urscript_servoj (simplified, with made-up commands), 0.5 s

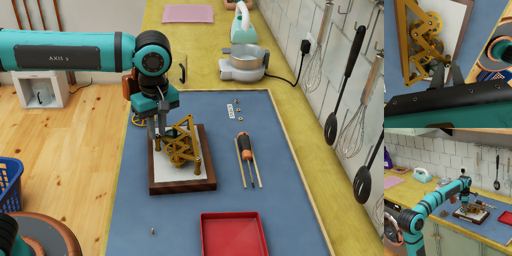R joints -5 -6 100 0 86 -116, 594 43 105, 0 0 -100, -86 -50 0, 17. Camera 654 -714 694, 3 79 -61, 100 -4 1
servoj([-0.0807, -0.1039, 1.7488, -0.0022, 1.4972, -2.0175])
rq_move(215)

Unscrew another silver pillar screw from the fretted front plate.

servoj([-0.0801, -0.1041, 1.7494, 0.0008, 1.4977, -0.7486])
